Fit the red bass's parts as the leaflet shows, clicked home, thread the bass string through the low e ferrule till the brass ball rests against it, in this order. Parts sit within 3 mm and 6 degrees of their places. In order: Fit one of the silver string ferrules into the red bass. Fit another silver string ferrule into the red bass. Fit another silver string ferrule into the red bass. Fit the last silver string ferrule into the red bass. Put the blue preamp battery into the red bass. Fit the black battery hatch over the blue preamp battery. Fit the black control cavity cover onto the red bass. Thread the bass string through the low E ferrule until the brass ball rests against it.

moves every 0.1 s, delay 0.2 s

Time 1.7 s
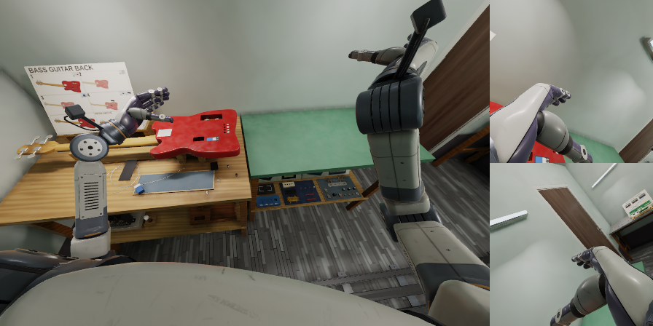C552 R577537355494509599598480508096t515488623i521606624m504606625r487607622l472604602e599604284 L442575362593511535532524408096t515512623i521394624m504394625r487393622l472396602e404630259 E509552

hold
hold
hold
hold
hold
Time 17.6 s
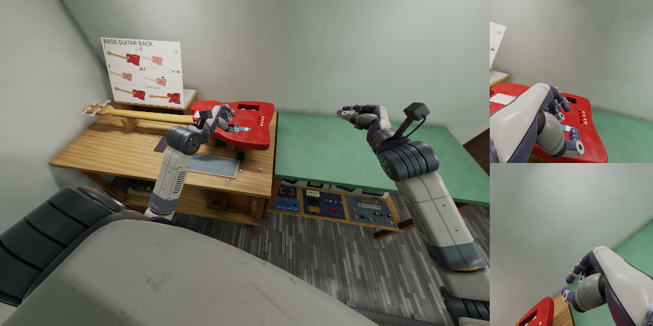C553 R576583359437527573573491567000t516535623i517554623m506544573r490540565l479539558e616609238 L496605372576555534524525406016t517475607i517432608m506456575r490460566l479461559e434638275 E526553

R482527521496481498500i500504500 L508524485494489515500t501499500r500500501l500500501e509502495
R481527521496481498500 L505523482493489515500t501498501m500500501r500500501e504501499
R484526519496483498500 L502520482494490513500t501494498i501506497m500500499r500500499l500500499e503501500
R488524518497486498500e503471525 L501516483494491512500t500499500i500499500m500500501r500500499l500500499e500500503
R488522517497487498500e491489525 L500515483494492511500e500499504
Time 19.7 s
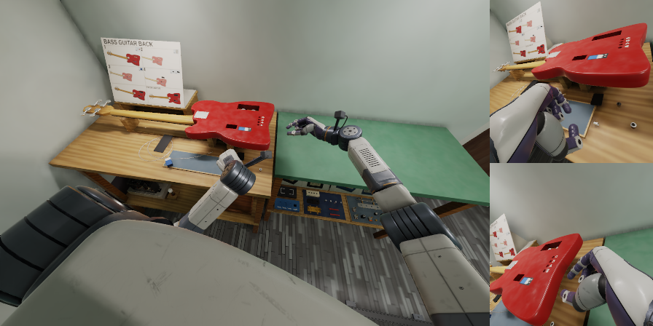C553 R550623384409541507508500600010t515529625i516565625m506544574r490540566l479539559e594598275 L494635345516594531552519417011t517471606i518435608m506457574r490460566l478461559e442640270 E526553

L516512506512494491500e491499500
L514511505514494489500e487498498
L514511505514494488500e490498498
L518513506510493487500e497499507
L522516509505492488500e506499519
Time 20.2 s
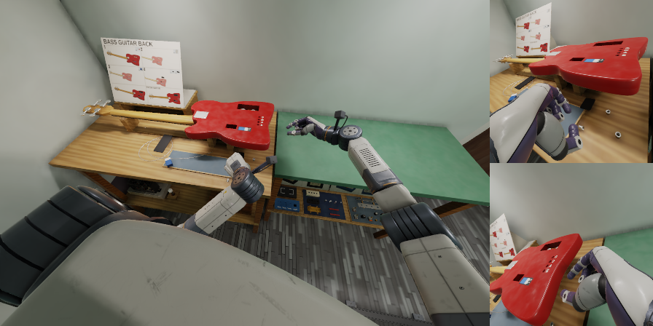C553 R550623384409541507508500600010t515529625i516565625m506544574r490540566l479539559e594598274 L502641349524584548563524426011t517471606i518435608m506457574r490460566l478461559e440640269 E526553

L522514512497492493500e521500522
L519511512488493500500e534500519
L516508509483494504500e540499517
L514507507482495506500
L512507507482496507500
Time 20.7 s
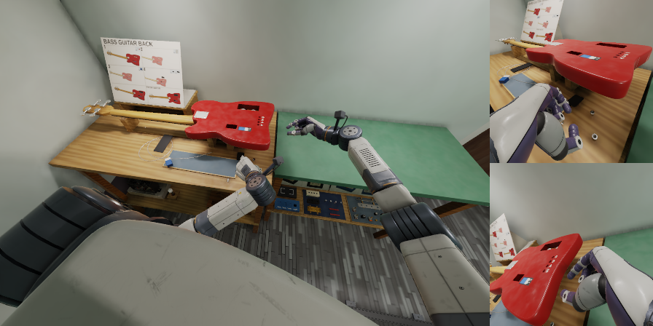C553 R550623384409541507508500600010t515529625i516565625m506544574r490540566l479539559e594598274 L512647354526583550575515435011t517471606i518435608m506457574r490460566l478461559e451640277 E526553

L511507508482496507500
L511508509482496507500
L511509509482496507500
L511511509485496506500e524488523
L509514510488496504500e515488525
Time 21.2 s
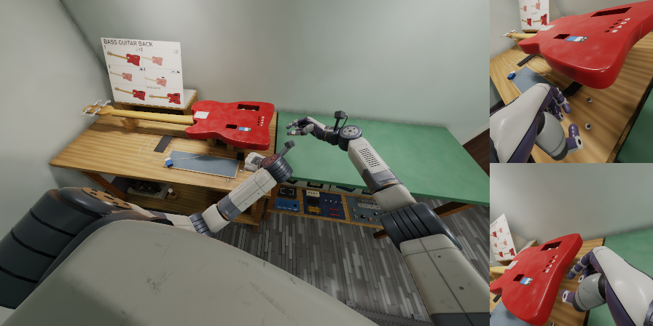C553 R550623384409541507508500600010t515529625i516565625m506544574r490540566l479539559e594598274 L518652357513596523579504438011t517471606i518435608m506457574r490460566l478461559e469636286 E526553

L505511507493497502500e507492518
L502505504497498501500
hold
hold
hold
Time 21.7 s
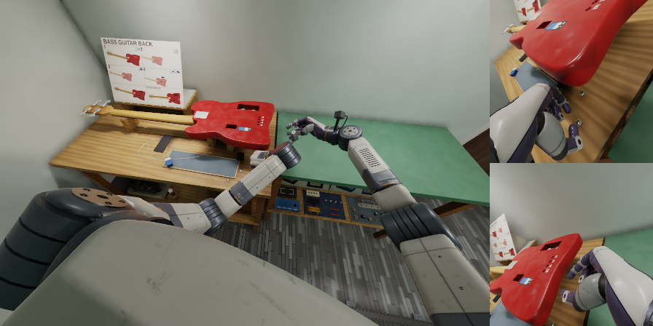C553 R550623384409541507508500600010t515529625i516565625m506544574r490540566l479539559e594598274 L520656359507599510582500442011t517471606i518435608m506457574r490460566l478461559e473632293 E526553

L498509501
L497518501
L497520500
L498516500
L499509500
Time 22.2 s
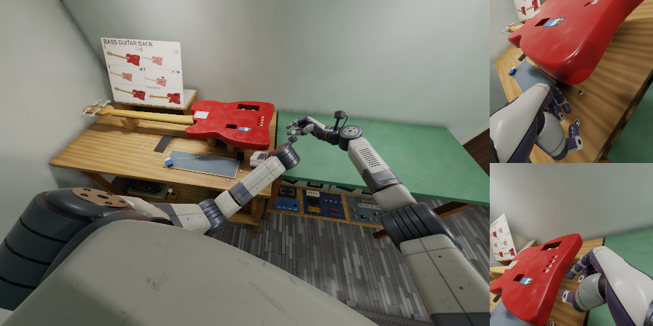C553 R550623384409541507508500600010t515529625i516565625m506544574r490540566l479539559e594598274 L520660360507599510582500442011t517471606i518435608m506457574r490460566l478461559e472633292 E526553

hold
hold
L500500500t500495500i500505500
hold
Li501505500
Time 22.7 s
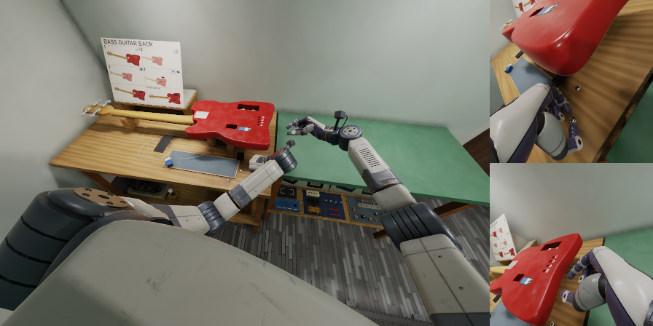C553 R550623384409541507508500600010t515529625i516565625m506544574r490540566l479539559e594598275 L519664360507599510582500442009t517470606i518436608m506457574r490460566l478461559e472634291 E526553

Li501505500
Lt500499500i501505500
Lt500498500i500505500
Lt500497500i500505500
Lt500500499i500501499
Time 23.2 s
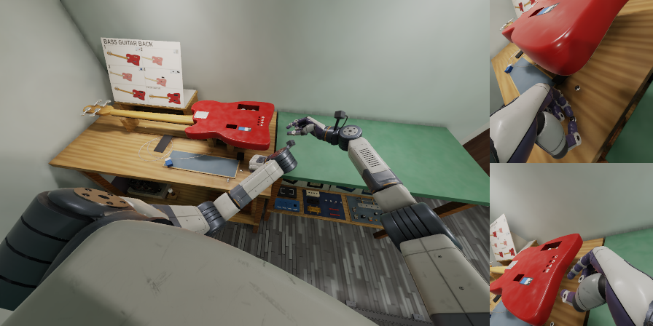C553 R550623384409541507508500600010t515529625i516565625m506544574r490540566l479539559e594598275 L519664360507599510582500442001t517466607i519443608m506457574r490460566l478461559e472634291 E526553

Lt501498498i501503497m500500497r500500497l501500498
hold
Lt500496498i500504498m500500497r500500497l501500497
Lm500500497r500500497
Li501504499m500500497r500500497l500500498
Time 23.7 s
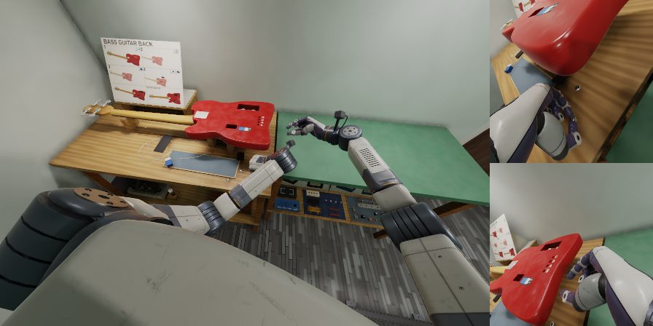C553 R550623384409541507508500600010t515529625i516565625m506544574r490540566l479539559e594598274 L519664360507599510582500442001t518466606i519444608m506457571r490460563l479461557e472634291 E526553

Lm500500497l500499498
hold
Lm500499498r500499498l500499499
L500494499501502500500
L499481498501506499500
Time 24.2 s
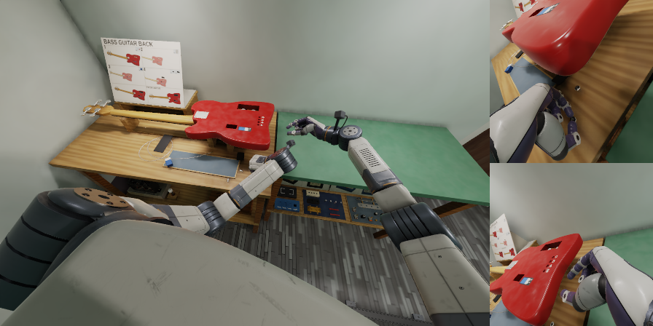C553 R550623384409541507508500600010t515529625i516565625m506544574r490540566l479539559e594598275 L519664360507599510582500442001t517466606i519444608m506456567r490460560l479460554e472634291 E526553

L498471498504510498500
L497466498508514497500e477503503
L497468497511515496500
L497471497512515495500
L497474498513515495500
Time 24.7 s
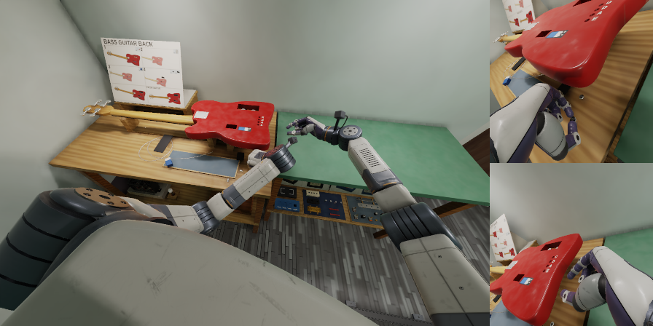C553 R550623384409541507508500600010t515529625i516565625m506544574r490540566l479539559e594598275 L519651359513597518570504429001t517466606i519444609m506455567r490459559l479459554e464635292 E526553

L497475499514514496500
L497475500514514496500
L497476500514514497500e467498503
L496476502514515499500
L496475504513516500500
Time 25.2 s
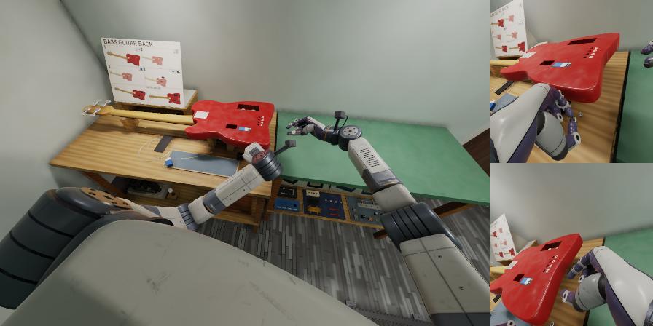C553 R550623384409541507508500600010t515529625i516565625m506544574r490540566l479539559e594598275 L518637359526590535551518416001t517466606i519444609m506455567r490459559l479459554e449636291 E526553

L497474508512517502500
L497473513510517504500
L497476519506517506500
L497480525502518508500
L498486528499517510500e482476533
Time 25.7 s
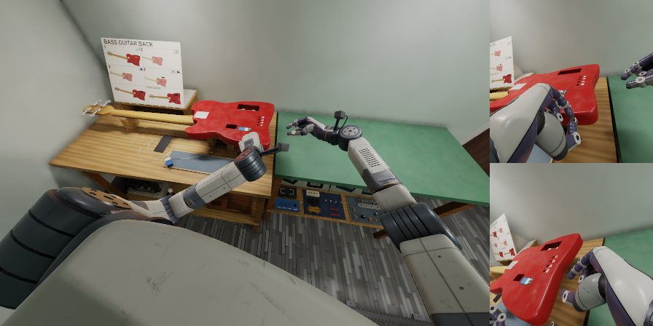C553 R550623384409541507508500600010t515529625i516565625m506544574r490540566l479539559e594598275 L517625364533584542524535410001t517466606i519444609m506455567r490459559l479459554e435631299 E526553

L499490529496516511500
L500494529493516511500
L500497528491515510500t501497499r499499499
L500499527490514510500
L501500527489514510500
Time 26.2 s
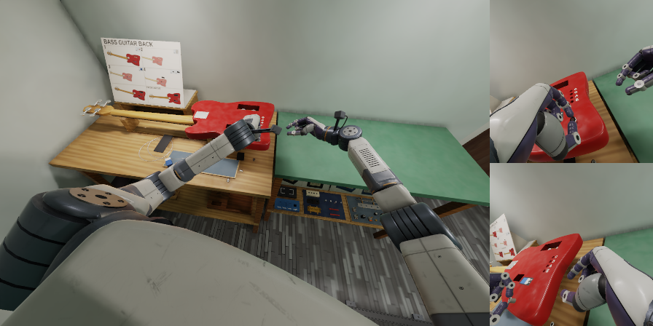C553 R550623384409541507508500600010t515529625i516565625m506544574r490540566l479539559e594598275 L516621378527593526492529405001t517466606i519444609m506455567r490459559l479459554e430619314 E526553

L501501528489514509500
L501503529489515508500
L501505531490515507500
L502508533491515506500
L502510530493513505500
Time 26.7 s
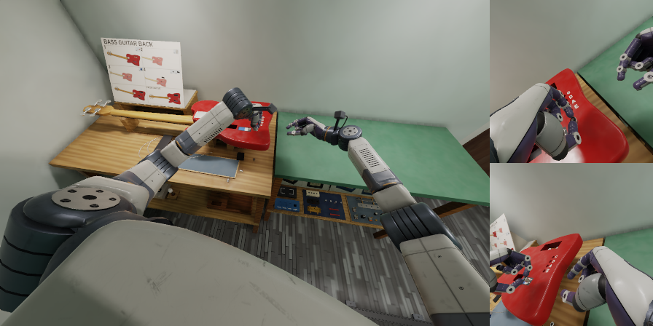C553 R550623384409541507508500600010t515529625i516565625m506544574r490540566l479539559e594598275 L516622391516599503465508407001t518466607i519444609m506455567r490458559l478459554e434608327 E526553

L501512524496510503500
L500510515499506501500
L500506507
hold
hold
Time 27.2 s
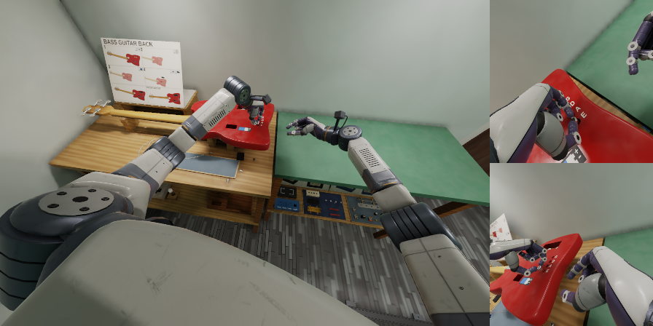C553 R550623384409541507508500600010t515529625i516565625m506544574r490540566l479539559e594598274 L516627401511599494451500413001t518466607i519444609m506455567r490458559l478459554e439603331 E526553

hold
L501501500
L502502499
L502503499
L501503500
L500503500
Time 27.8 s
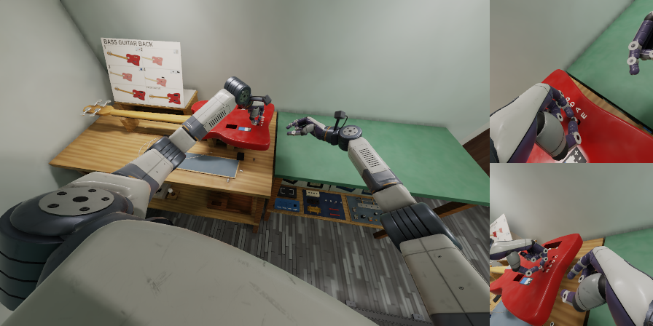C553 R550623384409541507508500600010t515529625i516565625m506544574r490540566l479539559e594598275 L517627401511599494451500413001t518466607i519444609m506455567r490458559l478459554e440604331 E526553

L500504500
L500504500
L500504500
hold
hold
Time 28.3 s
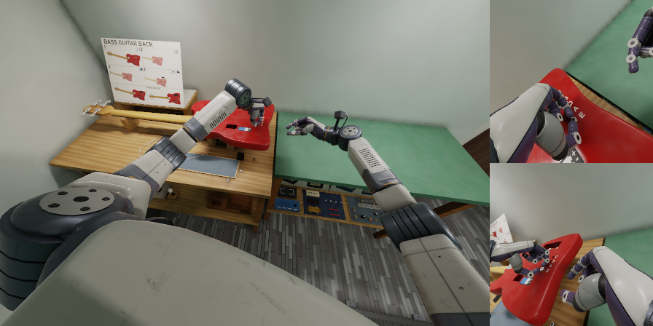C553 R550623384409541507508500600010t515529625i516565625m506544574r490540566l479539559e594598275 L517629401511599494451500413001t518466607i519444609m506455567r490458559l478459554e440604331 E526553

hold
Lt500498499i500503498
Lt500499499i500501499
Lt500501500i500499500
L500501500t500504501i500497500
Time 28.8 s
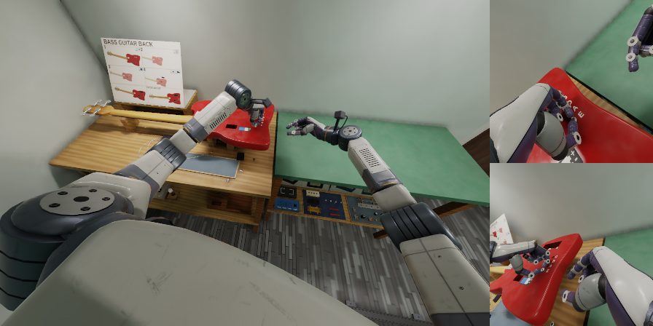C553 R550623384409541507508500600010t515529625i516565625m506544574r490540566l479539559e594598275 L517629401511599494451500413002t518466607i519444608m506455567r490458559l478459554e440604331 E526553

Lt500506501i500495500
Lt500502500i499494500m500501503r500500502l500500502
Lm500501505r500502503l501502503
Lm500500505r500502504
Lm500500504r500502503l501501503
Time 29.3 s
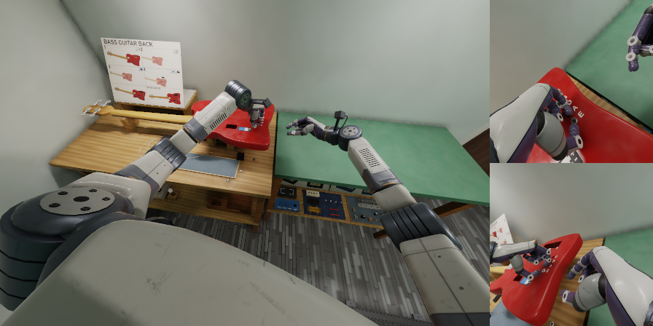C553 R550623384409541507508500600010t515529625i516565625m506544574r490540566l479539559e594598275 L517630401511599494451500413008t518470607i518438608m506456569r490459561l478460555e440604330 E526553

Lr500500502l500500502
Li500500499m500500502r500500502
L500498500l500500502
L500496500t500495500i501505500r500499502
L500495500i500505500
L500496500i500505500
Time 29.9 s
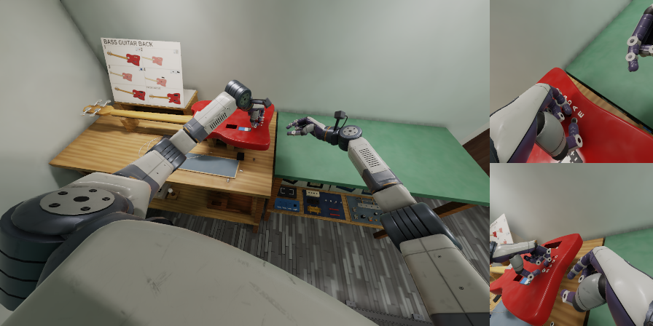C553 R550623384409541507508500600010t515529625i516565625m506544574r490540566l479539559e594598275 L517629401511599494451500413007t518469607i518438608m507456574r490460565l479461560e440604331 E526553

Li500505500
Lt500499499i501505500
L499501500t500498500i501505500
L499502500t500497500i501505500
L500507500t500497500
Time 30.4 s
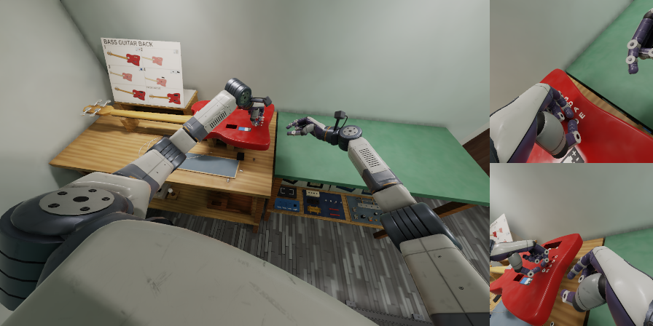C553 R550623384409541507508500600010t515529625i516565625m506544574r490540566l479539559e594598275 L517628401511599494451500413000t518464606i519446608m507456574r490460566l479461560e440604331 E526553

L500511501t500496500
L500514500t500496500
L500514500t500495499
L499519500t500498498i500503498l500500499
L500523500t501496498i501505497m500500497r500500497l501500497
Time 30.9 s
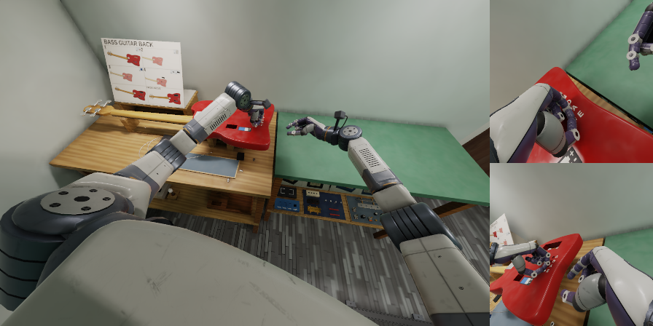C553 R550623384409541507508500600010t515529625i516565625m506544574r490540566l479539559e594598275 L517631402511599495451501413000t518460606i520449608m507456574r490460566l479461560e440605331 E526553

L499523500t501494497i501507496
L499521500i501506498m500500497r500500497l501499497
Lm500500497r500500497l501500497
Lm500500497l501500498
Lt500494499m500500497r500500497l500500498
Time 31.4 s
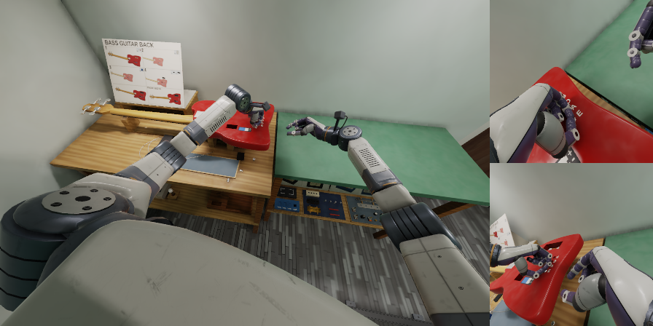C553 R550623384409541507508500600010t515529625i516565625m506544574r490540566l479539559e594598276 L517632403512599496451502413000t518461604i521449605m507456570r490460562l479460556e440606331 E526553

L499515500m500500497r500500497l500500498
L499509500m500500497l500500498
L499502500m500500497r500499497l500499498
L500496500m500500497
L498489494500500502500t500495499i500505499m500500499r500499499
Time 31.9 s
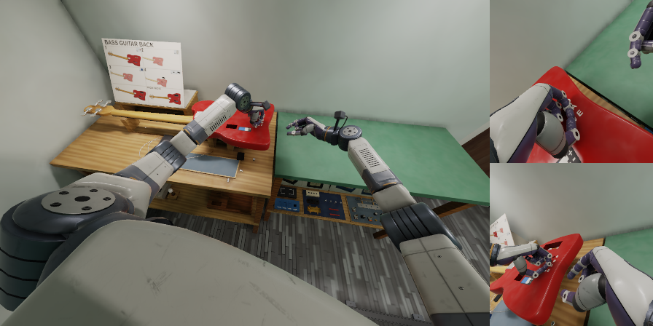C553 R550623384409541507508500600010t515529625i516565625m506544574r490540566l479539559e594598275 L517631402511599495451501413000t518460604i521450606m507456565r490460558l479460553e440605330 E526553

L495482482501499504500t500501500i499498500m500500504r500500503l501501503
L492480468501498508500t500508502i498489501m500499507r499499505l500501503
L490483456500497512500t500511501i498486501m500499507r500501507l500501507
L489487452499496516500i498489501m500500506
L489491452497496519500i498494500e499493505
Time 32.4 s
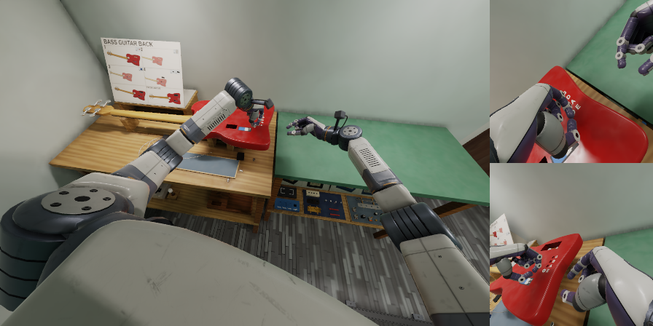C553 R550623384409541507508500600010t515529625i516565625m506544574r490540566l479539559e594598275 L514624391501600496454497411004t518467607i519441608m507455570r490459562l479461556e436604330 E526553

L490495453497497520500r500500502
L489500453498498520500
L489505454500498519500
L489511455502498518500
L489518458505498517500e499490506
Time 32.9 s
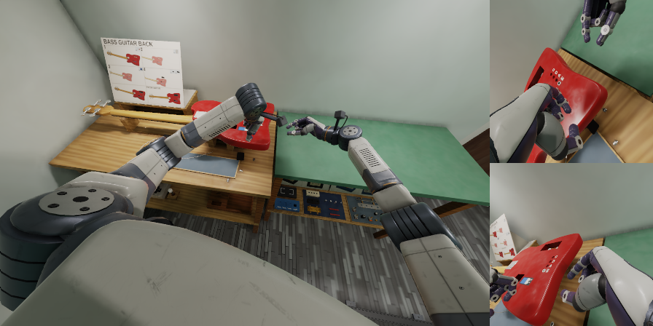C553 R550623384409541507508500600010t515529625i516565625m506544574r490540566l479539559e594598275 L507622367471595494462482409011t518471607i517435608m507456574r490460566l479461560e437603331 E526553

L490527463509498516500e494475514
L489535472511497515500e497469518
L490544483513497513500e506484510
L492549496514496512500e513499503
L496552508513496512500e519511498
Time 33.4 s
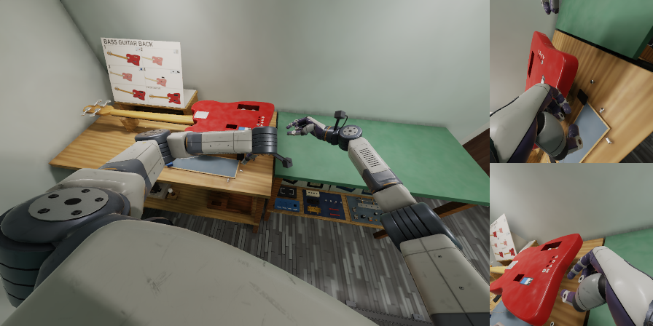C553 R550623384409541507508500600010t515529625i516565625m506544574r490540566l479539559e594598275 L501636352447584506470488405011t518471607i517435608m507456574r490460566l479461560e437595336 E526553

L498550516511496511500e521515496
L498543519507497509500e516514495
L497532516504499506500e510509495
L497517509
L499506502501500500500
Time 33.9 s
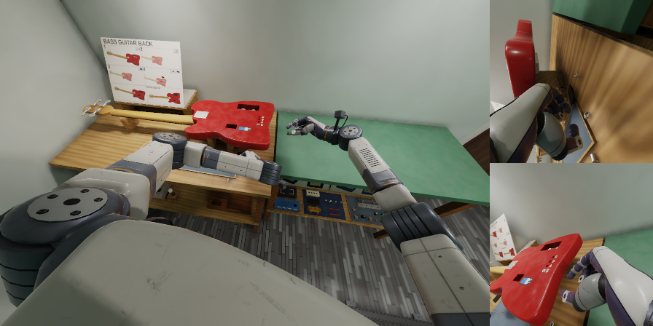C553 R550623384409541507508500600010t515529625i516565625m506544574r490540566l479539559e594598274 L498658358433572515477499403011t518471607i517435608m507456574r490460566l479461560e445601334 E526553

L500500500
hold
hold
L498504501500502500500
L495510501500504500500
L493514501500505500500
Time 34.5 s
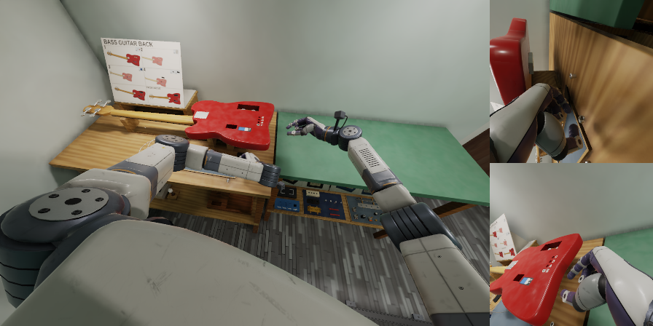C553 R550623384409541507508500600010t515529625i516565625m506544574r490540566l479539559e594598275 L498660359433572517476500403011t518471607i517435608m507456574r490460566l479461560e445601333 E526553

L493513501
L495509502
hold
L500501500
Lt500497500i500502500
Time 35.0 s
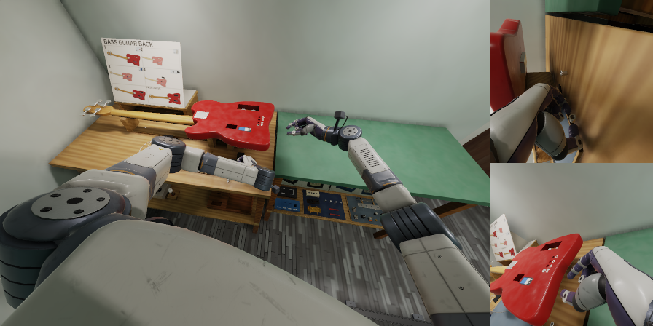C553 R550623384409541507508500600010t515529625i516565625m506544574r490540566l479539559e594598275 L495665360433572520472500404011t518471607i517435608m507456574r490460566l479461560e442602332 E526553

Lt500495500i501505500
hold
Lt500497500i501505500
Li500505500
Lt500499500i500505500
Lt500498500i500505500
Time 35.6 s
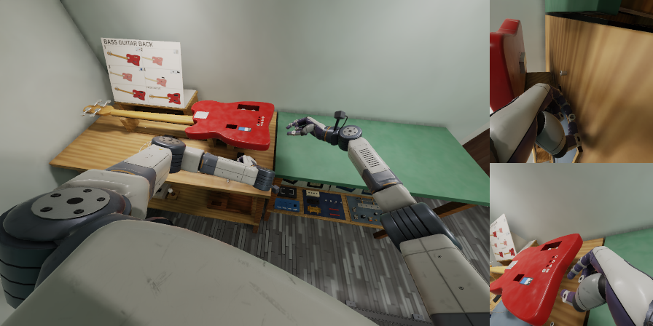C553 R550623384409541507508500600010t515529625i516565625m506544574r490540566l479539559e594598275 L495665360434572520472500404003t517466607i518440608m507456574r490460566l479461560e442602332 E526553

Lt500497500i500501500
Lt500500499i500502499
Lt501499498i501503498m500500497r500500497l500500498
Li501502498l501500497
Lt500498499i500503499m500500497r500500497
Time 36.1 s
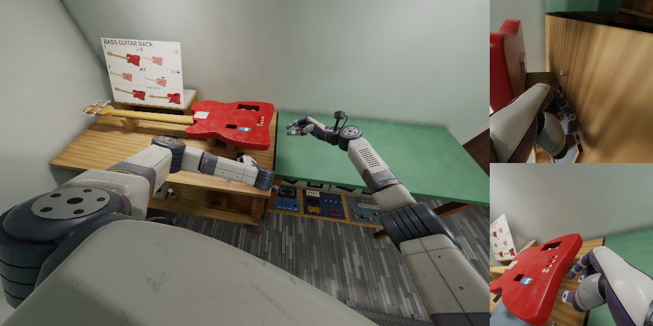C553 R550623384409541507508500600010t515529625i516565625m506544574r490540566l479539559e594598275 L495665360434572520472500404001t517466607i518444608m507456574r490460566l479461560e442602332 E526553

Lm500500497r500499498l500499498
Lr500499498l500499498
hold
hold
L499492500498500496500
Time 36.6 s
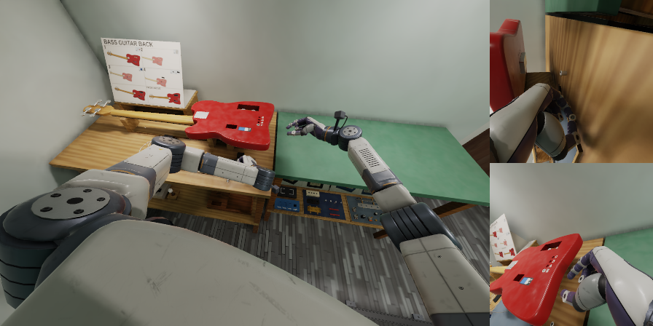C553 R550623384409541507508500600010t515529625i516565625m506544574r490540566l479539559e594598275 L495665360434572520472500404000t517465606i519445608m507456569r490459562l479460556e442602332 E526553

L498484501497500492500
L496483502495499487500
L494489501494499484500
L492495501493499482500
L491497501493499481500e464488495
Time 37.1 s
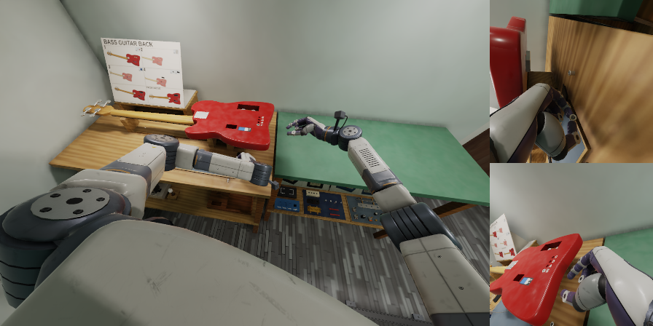C553 R550623384409541507508500600010t515529625i516565625m506544574r490540566l479539559e594598275 L495660360443581515472499404000t517465606i519445608m507456569r490459561l479460555e433599332 E526553

L491499501493498481500
L491499501493498481500
L491499501493499481500
L491499501493499481500
L491499501493499480500
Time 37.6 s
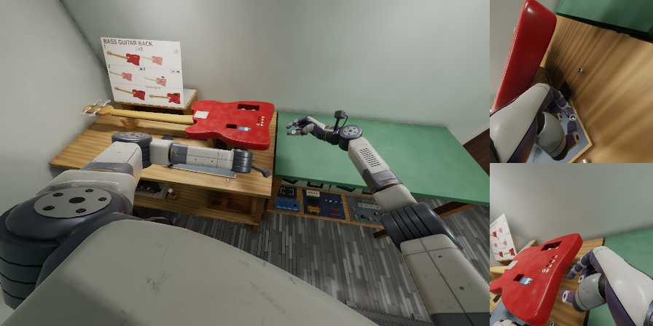C553 R550623384409541507508500600010t515529625i516565625m506544574r490540566l479539559e594598274 L492659360471596504474496404000t517465606i519445608m507456569r490459561l479460555e415593328 E526553

L491500501493499480500
L491500502493498481500
L491500502492498481500
L491500502493499481500
L490501501493499481500
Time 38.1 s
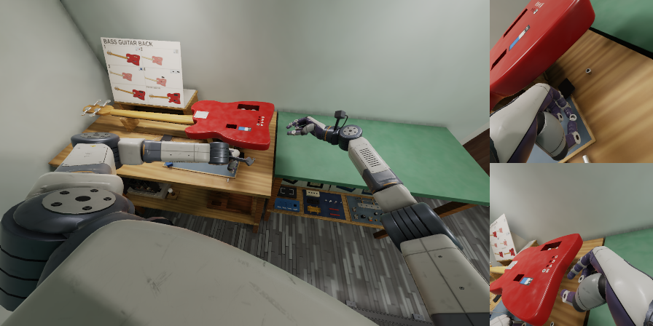C553 R550623384409541507508500600010t515529625i516565625m506544574r490540566l479539559e594598275 L489659360504600492474493404000t517465606i519445608m507456569r490459561l479460555e400586321 E526553

L491501500493499481500
L491501501493499480500
L492502501493499481500
L492502501493499482500
L494506501494499485500
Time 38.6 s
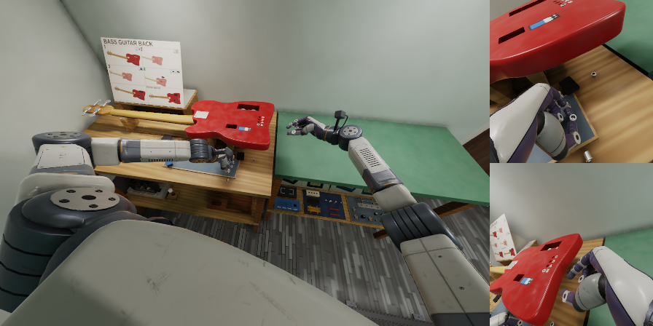C553 R550623384409541507508500600010t515529625i516565625m506544574r490540566l479539559e594598275 L486659360536591480473490404000t517465606i519445608m507456569r490459561l479460555e391580315 E526553

L496509501496499488500e499497500
L498508501498499493500e501498502
hold
hold
hold
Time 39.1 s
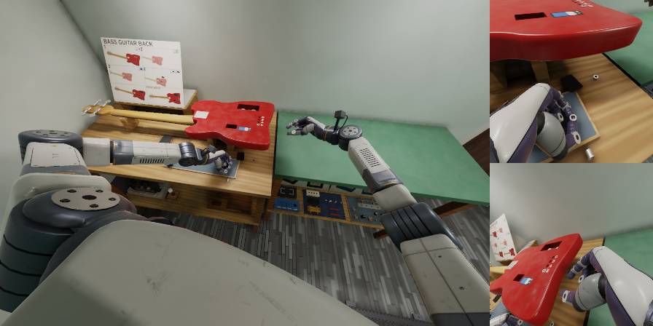C553 R550623384409541507508500600010t515529625i516565625m506544574r490540566l479539559e594598274 L484662360554580474472488405000t517465606i519445608m507456569r490459561l479460555e390578314 E526553

L500501500504500499500
L500502500507500498500
L500505499508500497500
L500505499507500498500t501499500
L500504500505500499500i500501500
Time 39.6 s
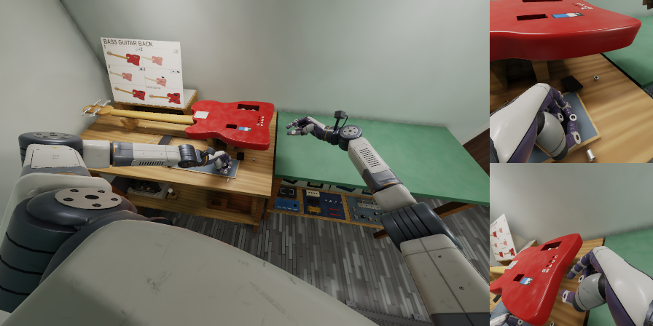C553 R550623384409541507508500600010t515529625i516565625m506544574r490540566l479539559e594598274 L484662360555581479472494404000t517465606i519445608m507456569r490459561l479460555e389581311 E526553

Lt500501500i500499500
L500501500t500503500i500496500
Lt499505500i499495500
Lt500507502i499491500m500500502r500500502l500500502
Lt500503500r500501503l500501503
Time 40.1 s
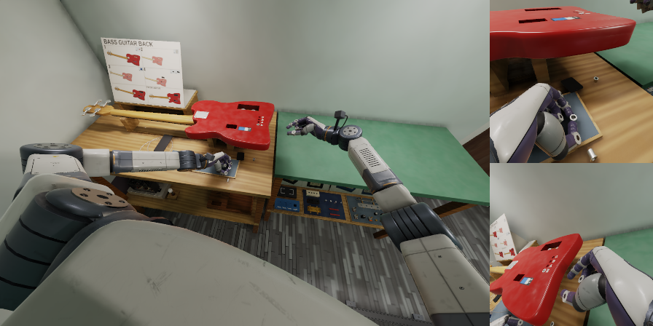C553 R550623384409541507508500600010t515529625i516565625m506544574r490540566l479539559e594598275 L484664361556581484472500404003t518468606i519442608m507456569r490459561l479460555e388584309 E526553

Lr500501504l500502504
Lt500499499i500499500m499500504r499500504l500501503
Lr499500504l500500504
hold
Lm500500501r500500502l500499502
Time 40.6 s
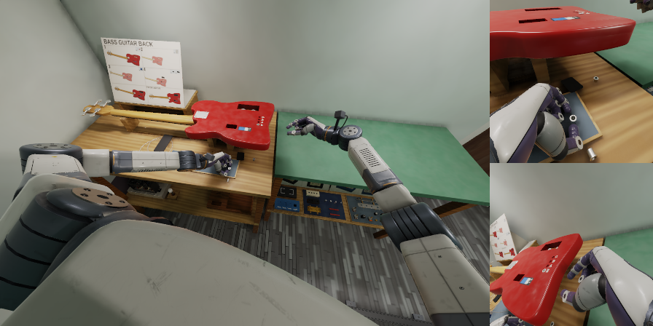C553 R550623384409541507508500600010t515529625i516565625m506544574r490540566l479539559e594598275 L484663361556581484472500404011t517472606i518435608m506456573r490460566l479462559e388584309 E526553

hold
hold
L501499500501500506500
L502496500503500513500r500499499l500500499
L502493500505500517500r500500499
L502493499505500517500r500500498
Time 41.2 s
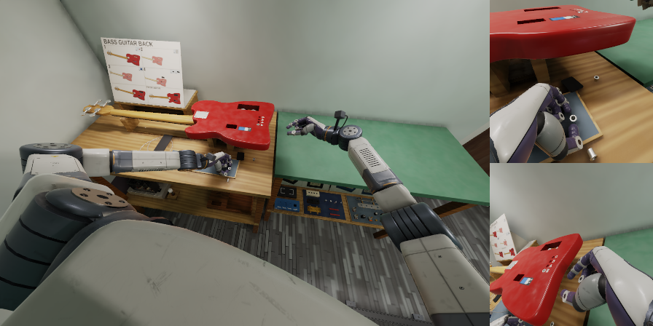C553 R550623384409541507508500600010t515529625i516565625m506544574r490540566l479539559e594598274 L484663360549586485472500404011t517471606i518435608m506456574r490460568l479461561e389584310 E526553

L502495499505500517500l500500499
L502497499505500517500
L501499500505501518500
L500501500504501517500
L501501500503500511500
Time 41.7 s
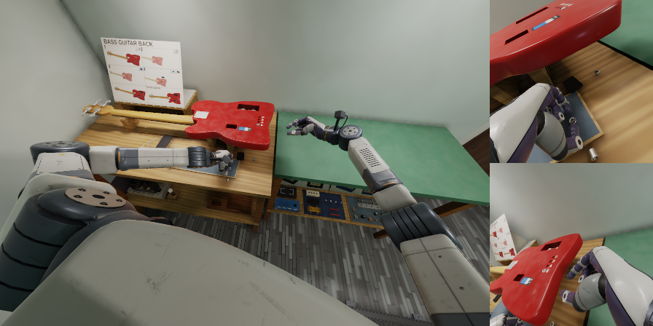C553 R550623384409541507508500600010t515529625i516565625m506544574r490540566l479539559e594598275 L483661361522597494472500404011t517471606i518435608m506456574r490460566l478461560e392586313 E526553

hold
hold
Lt500495500i500505500
hold
L500500500i500506500
